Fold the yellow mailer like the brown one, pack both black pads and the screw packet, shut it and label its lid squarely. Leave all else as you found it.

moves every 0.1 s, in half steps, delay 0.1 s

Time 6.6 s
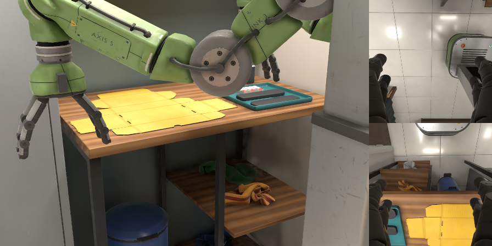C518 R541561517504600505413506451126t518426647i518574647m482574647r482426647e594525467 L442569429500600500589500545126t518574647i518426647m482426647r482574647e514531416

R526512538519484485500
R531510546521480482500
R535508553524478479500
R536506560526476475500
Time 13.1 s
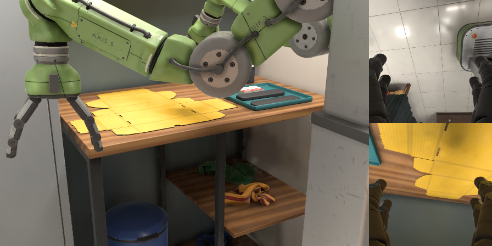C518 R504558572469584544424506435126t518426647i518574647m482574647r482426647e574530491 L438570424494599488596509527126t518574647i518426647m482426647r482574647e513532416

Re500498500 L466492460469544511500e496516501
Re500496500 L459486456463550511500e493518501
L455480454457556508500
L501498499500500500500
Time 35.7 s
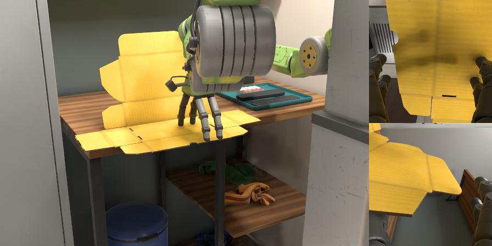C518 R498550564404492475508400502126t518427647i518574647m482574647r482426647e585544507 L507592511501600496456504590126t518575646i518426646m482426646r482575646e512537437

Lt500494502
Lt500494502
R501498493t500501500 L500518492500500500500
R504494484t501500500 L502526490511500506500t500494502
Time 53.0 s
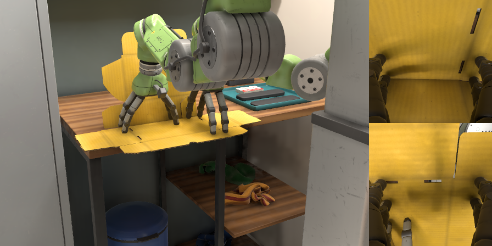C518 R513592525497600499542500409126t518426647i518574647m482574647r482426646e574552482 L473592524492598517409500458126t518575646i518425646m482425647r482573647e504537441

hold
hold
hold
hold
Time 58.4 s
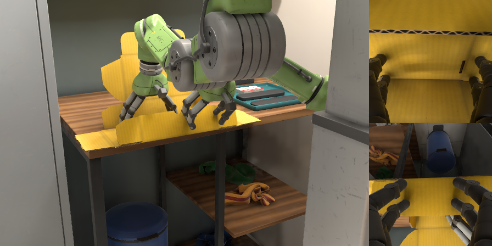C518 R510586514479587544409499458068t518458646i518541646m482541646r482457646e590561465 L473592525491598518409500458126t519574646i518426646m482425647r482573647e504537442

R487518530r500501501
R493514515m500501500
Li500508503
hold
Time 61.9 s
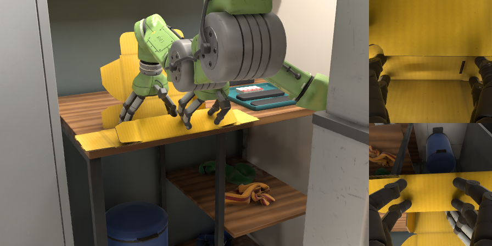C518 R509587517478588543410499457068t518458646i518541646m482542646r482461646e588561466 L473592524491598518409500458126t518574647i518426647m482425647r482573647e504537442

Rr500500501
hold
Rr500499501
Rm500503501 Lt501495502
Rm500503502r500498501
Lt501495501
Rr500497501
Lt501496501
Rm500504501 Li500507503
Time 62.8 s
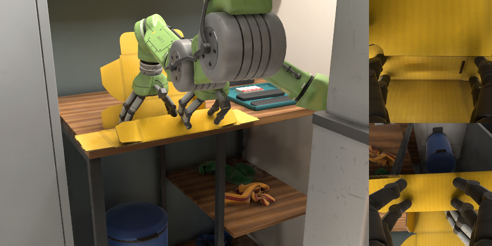C518 R508587517478588543410499457068t518458646i518541646m482541647r482460647e588561466 L473592524491598518409500458126t518574647i518426647m482425647r482573647e504537442

Rr500496501
Rm500505501
hold
Rr500495500
hold
Rr500494500
Rm500506500
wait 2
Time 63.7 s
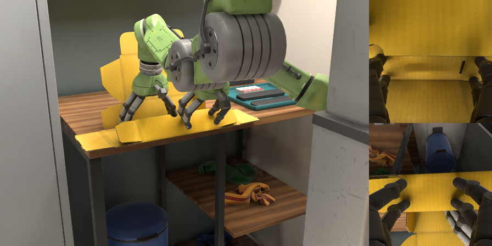C518 R509587517478588543410499457068t518458646i518541646m482541646r482458646e588561466 L473592524492598518409500458126t518574646i518426647m482425647r482573647e504537442

Li500506502
hold
R499510504m500506501
R503502494 L501520496
R510492479503502500500 L501514496
R516488465508502503500r500501500
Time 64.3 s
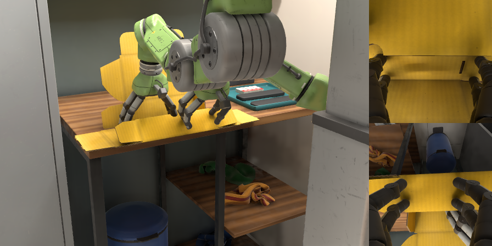C518 R509586516479588543409499458068t518458646i518541646m482544647r482455647e590561465 L473592525492598518409500458126t519574647i518426647m482425647r482573647e504537442

R519490459514500506500r500503500
R517496463514500506500m500501500
R513502470513502504500m500499500 Lt500496502
R510504476510500504500m500498500
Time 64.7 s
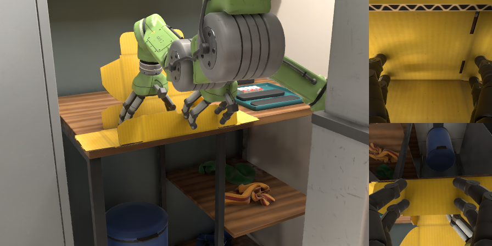C518 R513584509475582551409499458068t518458646i518541646m482547647r482457647e598563461 L473592525492598518409500458126t519574647i518426647m482425647r482573647e504537442

R509506480508500503500m500496499
R509506483507500504500
R510506485507502504500t500497501i500504501m500500499r500498500 Lt500496501
R520500483500510508500t500492500i500509500m500507500r500492500
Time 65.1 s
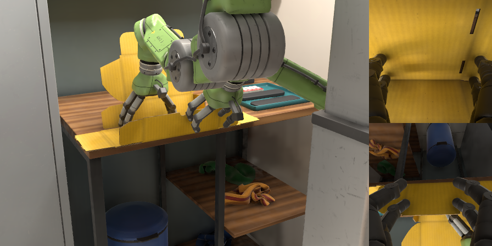C518 R515586505473578557409499458068t518458646i518542646m482543646r482457647e604563461 L473592524492598518409500458126t519574647i518426647m482425647r482573647e504537442

R533490482491520514500t500487500i500514500m500513500r500487500 Lt499497501
R548482478484532518500
R558478474483540522500
R561476471481544524500 Li500506502
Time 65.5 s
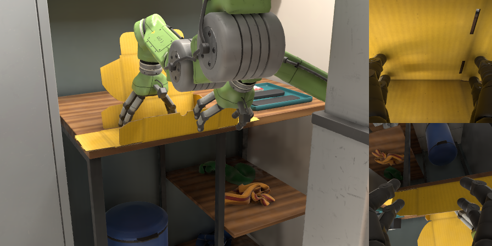C518 R523583500474579556404486476094t518445646i518555647m482555647r482446647e611562460 L473592524492598518409500458126t518574647i518426647m482425647r482573647e504537442

R564476471481546524500 Lt500497501
R564478471481546524500
R563480472481546524500
R553488482481546524500
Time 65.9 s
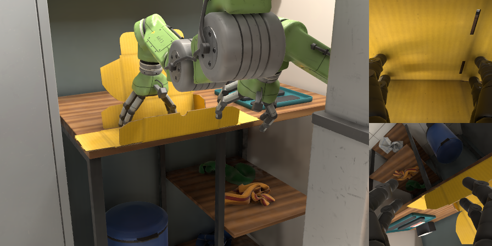C518 R537578493477581553407466512096t518444646i518556647m482556646r482445647e622558461 L473592524492598518409500458126t518574647i518426647m482425647r482573647e504537441

R540502498481546524500
R525520517483544525500
R511534531483544525500
R505540540481544524500
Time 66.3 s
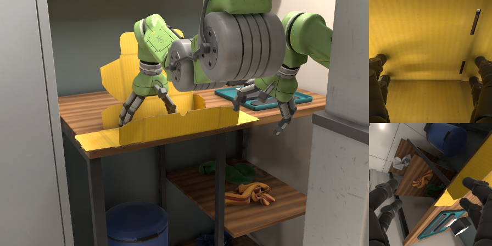C518 R545581495479585549428453550096t518444646i518556647m482556646r482444647e629556458 L473592524492598518409500458126t518575646i518426647m482425647r482573647e504537441

R504542541481544524500
R502536534486538522500
R503528525489528517500
R501516516494516508500
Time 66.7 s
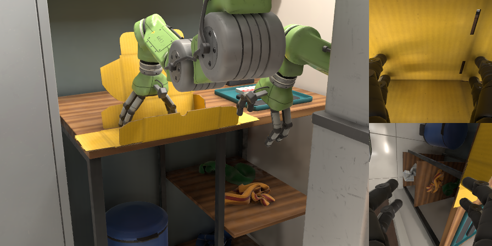C518 R545588502479587545451450572096t518444646i518556647m482556646r482444647e629557452 L473592524492598518409500458126t518574646i518426647m482425647r482573647e504537441

hold
hold
hold
R500500500500500500500
R499502501 Lt501497502
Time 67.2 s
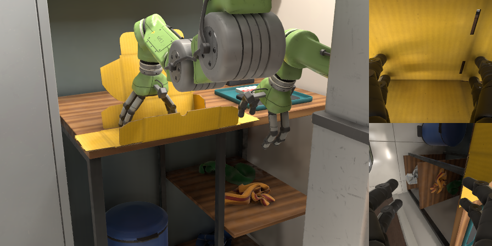C518 R546589504479587545456450575096t518444646i518556647m482556646r482444647e628557451 L473592524492598518409500458126t518575646i518426647m482425647r482573647e504537441

R496522516500498500500
R493544532500496500500 Li500505502
R491540540500496500500 Lt501497501
R491524540
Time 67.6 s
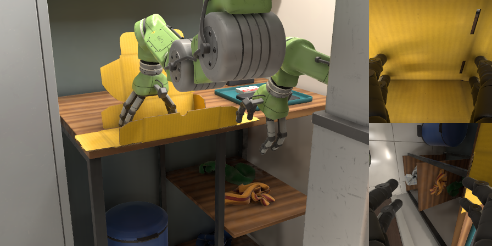C518 R545596510478587544454451574096t518444646i518556647m482556646r482444647e626558449 L473592525492598518409500458126t519574647i518426647m482425647r482573647e504537442

R488508542500498500500 Lt500497500
R484498547499496501500
R478490546492492497500
R471488542486488491500e425514537 Lt500498501
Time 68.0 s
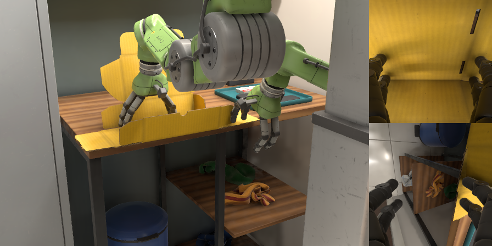C518 R541597519477588541451453574095t518444646i518555647m482556646r482444647e616561450 L473592524492598518409500458126t518574646i518426647m482425647r482573647e504537441

R461486535482482487500e416510554
R453486526478478483500e412502567
R449486511473478484500
R449488494472480486500i500502499 Lt500497501
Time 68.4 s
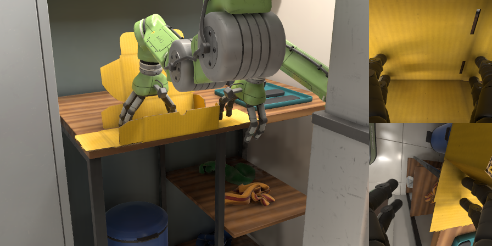C518 R531594524483597519435474571095t518444646i518555647m482556646r482444647e598561464 L473592525492598518409500458126t519575646i518426647m482425647r482573647e504537441

R454490478477488488500
R459494467486494491500
R472500460493498496500i500502500
R482504459496500499500 Li500505501
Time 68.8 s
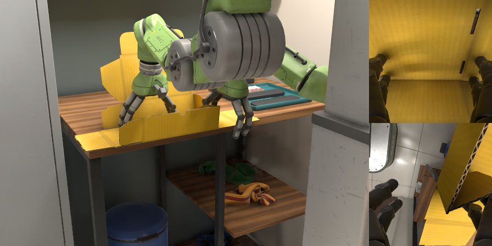C518 R524593518487599510431484570097t518444646i518557646m482556646r482444647e590558469 L473592524492598518409500458126t519574646i518426647m482425647r482573647e504537441

R492504472
R497502489
Ri500499500 Li500505502
hold
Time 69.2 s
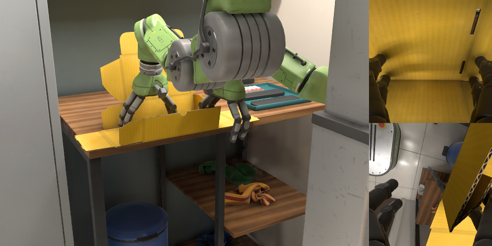C518 R522594514487599509431485571098t518444646i518558646m482556646r482444647e590558469 L473592524492598517409500458126t518574646i518426646m482425647r482573647e504537442

Ri500498500
Li500505503
Ri500498501 Lt500497502
Ri500498501
hold
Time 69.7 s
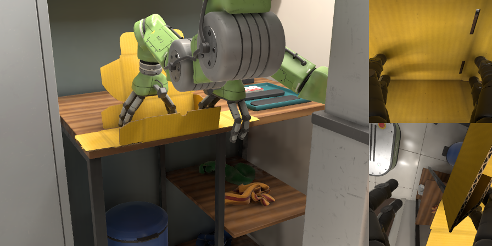C518 R522594514487599509431485571097t518444646i518557647m482556646r482444647e590558469 L473592524492598517409500458126t518574647i518426647m482425647r482573647e504537442

Ri500497500
hold
hold
Lt500498500
Li500505501
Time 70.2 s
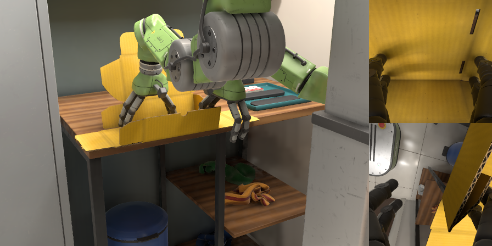C518 R522594514487599509431485571096t518444646i518556646m482556646r482444647e590558469 L473592524492598517409500458126t518574647i518426647m482425647r482573647e504537442

R501500501
R505498517
R514494534501500501500
R526496541510502504500
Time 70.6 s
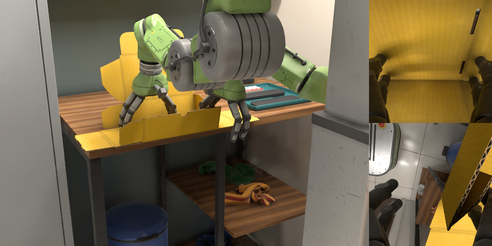C518 R523593517487599509431485570096t518444646i518556646m482556646r482444647e590558470 L473592524492598518409500458126t518575646i518426646m482425647r482573647e504537442

R539502537515504507500
R546506524521510510500i500500501
R545508512525514512500t500502500i500497500m500497500r500501500
R537502500525502506500t500508500i500492500m500491500r500507500
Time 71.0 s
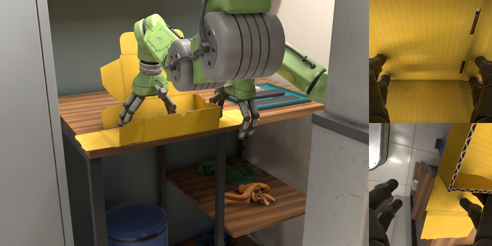C518 R532594524482596522436472571095t518444646i518555647m482556646r482444647e600561463 L473592524492598517409500458126t518575646i518426646m482425647r482573647e504537442

R526494492525484497500t500512500i500489499m500487500r500511499 Li500505503
R520490486530472490500t500510500i500488500m500487500r500511500
R524490485534466486500t500506500i500488500m500488500r500512500
R527488482537464483500t500504500i500488500m500488500r500512500 Li500505502
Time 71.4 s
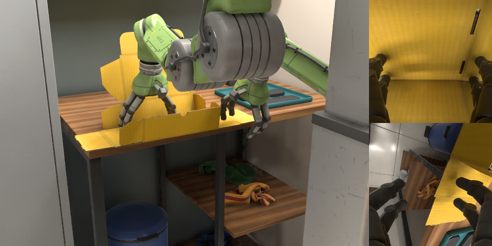C518 R538592523480590539426460555071t518456646i518543646m482542646r482455647e610562455 L473592524492598518409500458126t518574646i518426647m482425647r482573647e504537441

R527486482538464482500t500505500i500488500m500488500r500512500
R527486485537466481500t500507500i500488500m500488500r500512500
R527488485537468478500t500511500i500490500m500490500r500512500 Lt501497501i500505501
R527492485537468478500t500512500i500495500m500495500r500505500
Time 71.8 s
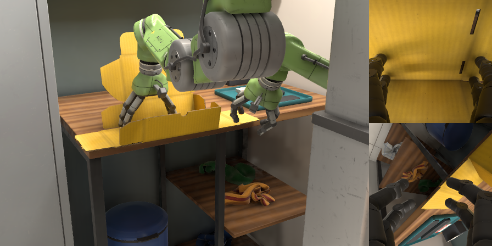C518 R544589520480579557410462521049t518463646i518528647m482528646r482470647e624560450 L473592524492598518409500458126t518575646i518426647m482425647r482573647e504537441

R527496488537470478500t500512500i500496500m500497500r500505500
R528514503538468476500t500505499i500490498m500491498r500509498 Lt501496502
R529534522537466478500t500501500i500499500m500499500r500502500
R531556537536464479500t500503499i500497499m500497499r500504499
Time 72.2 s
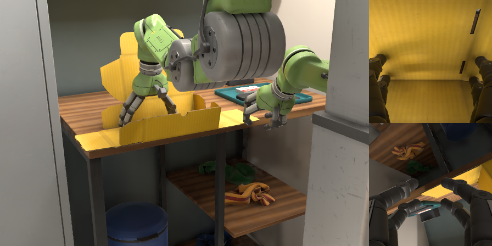C518 R550590520477565572403477489029t518475646i518520646m482520646r482479646e637556447 L473592525492598518409500458126t519575646i518426646m482425647r482573647e504537442

R529568547537464481500t500511497i500489496m500489496r500512496 Lt500496502
R526566544531470483500t500499501i500502501m500501501r500499501
R522556534526476486500t500498502i500506502m500505502r500494502
R514534520517486492500r500492502
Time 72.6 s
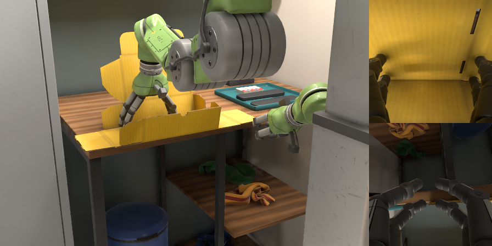C518 R556603529466550579407497462023t518479646i518517645m482517645r482483645e636555434 L473592524492598518409500458126t519574647i518426646m482425647r482573647e504537442

R506512509m500504501 Lt500496501i500505502
hold
R500502503499500501500
hold
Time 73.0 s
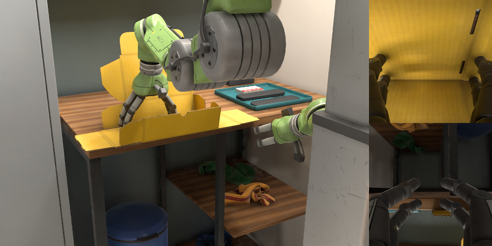C518 R557606531464547580409502458030t518477647i518523647m482523647r482477646e635555432 L473592524492598518409500458126t518574647i518426646m482425647r482573647e504537441

R500500500
R499498501 Li500505503
R491498514
R483496531
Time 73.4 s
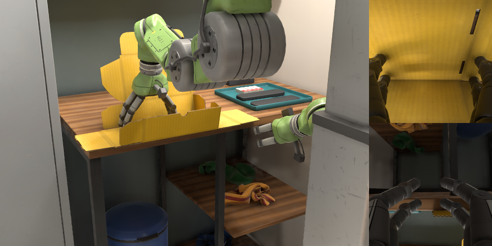C518 R557606531464547580409501458030t518477647i518523647m482523647r482477646e633555432 L473592524492598518409500458126t518574647i518426647m482425647r482573647e504537441

R480496539501500499500 Lt501497501
R481494538
R490484524501500499500
R497470508 Li500505501
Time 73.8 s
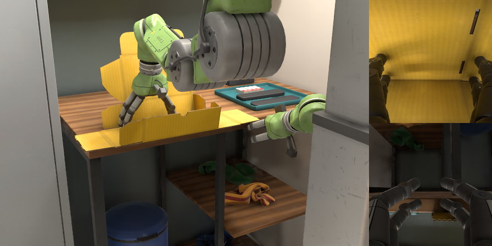C518 R553604539464547581409502458030t518477647i518523647m482523647r482477646e627558434 L473592524492598518409500458126t519574647i518426647m482425647r482573647e504537441

R500460503501498496500 Lt500497501
R499454501503496492500
R494444503506492489500
R489438503504488487500
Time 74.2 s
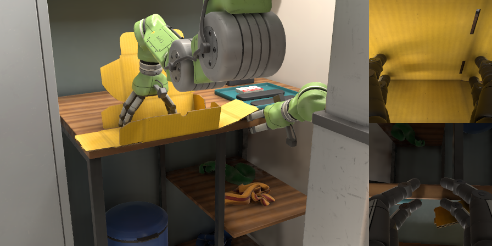C518 R553596540464547581411507456030t518477647i518523647m482523647r482477646e627557433 L473592524492598518409500458126t518575646i518426647m482425647r482573647e504537441

R482438504497484491500
R473440507489482500500
R467446507479482504500e455514517
R465454504472482505500e446518533
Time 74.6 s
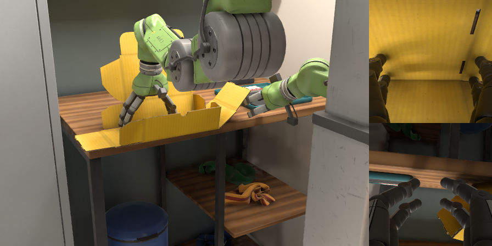C518 R548583541456552574417508445030t518477647i518523647m482523647r482477646e621558435 L473592524492598518409500458126t518575646i518426646m482425647r482573647e504537441

R467464498466486505500e447516546
R472474497462492504500 Lt500496502
R473478495459496504500
R475480497458498502500
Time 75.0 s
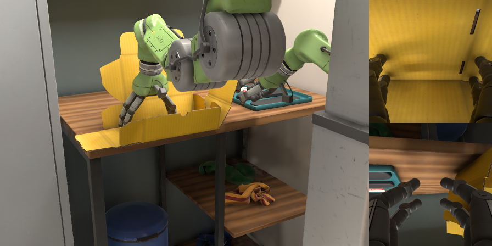C518 R541575540448567552422487438030t518477647i518523647m482523647r482477646e611560446 L473592524492598518409500458126t518574647i518426646m482425647r482573647e504537441

R475482497459498498500
R473484495460496497500
R473484495460494497500
R473482495460494494500
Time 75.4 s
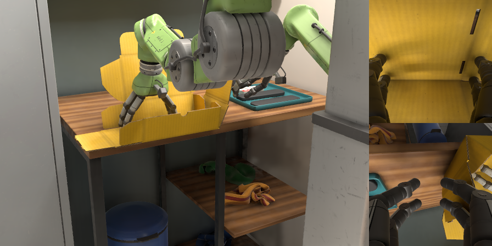C518 R536572538447579532424472442030t518477647i518523647m482523647r482477646e601558462 L473592524492598518409500458126t518574647i518426646m482425647r482573647e504537441

R470484493460494494500
R468486487462494495500
R468488484462494495500
R465488481463496497500 Lt501497501
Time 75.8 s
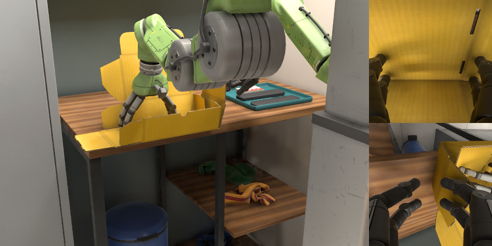C518 R529569536449586505425458449029t518477647i518523647m482523647r482477646e594551475 L473592524492598517409500458126t518574647i518426646m482425647r482573647e504537441

R461494480470496501500
R455504477477496505500
R458522477484498504500 Lt500497501
R465538481491500503500
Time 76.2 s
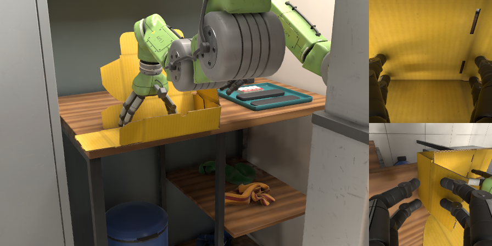C518 R520569531448584486427447456029t518477647i518522646m482523647r482477646e590547480 L473592525492598517409500458126t519574647i518426646m482425647r482573647e504537441

R476544487494500503500
R489544491496500501500i500503501
R497532497
R501514499500500500500
